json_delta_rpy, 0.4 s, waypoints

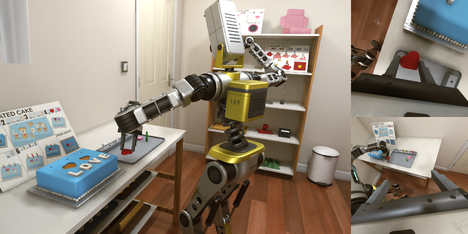R 303 -279 486, 40 67 -62, 83 -55 -5, 110. L 331 372 69, -22 31 -92, 82 57 0, 48. Base. Camera -621 931 527, 71 -65 -26, -67 -74 4

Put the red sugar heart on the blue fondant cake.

{"right": {"position": {"x": -0.3, "y": 0.1, "z": 0.1}}, "left": {"position": {"x": -11.8, "y": 59.3, "z": 41.7}, "rotation": {"roll": 0.0, "pitch": -0.2, "yaw": -26.9}, "grip": 0.34}}
